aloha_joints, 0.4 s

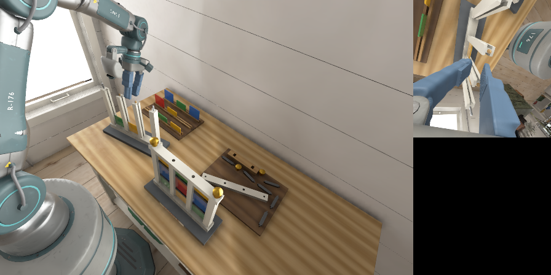R joints -17 30 93 3 76 -81, 498 161 999, -33 -4 -94, -94 -11 33, 22. Torso joints 144. Base. Camera 99 -431 1500, 60 32 -73, 56 -82 11
[-0.300, 0.523, 1.616, 0.060, 1.334, -1.414, 0.24, 0.144, 0.000, 0.000, 0.000]

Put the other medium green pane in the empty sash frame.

[-0.245, 0.700, 1.398, 0.049, 1.272, -1.390, 0.24, 0.144, 0.000, 0.000, 0.000]
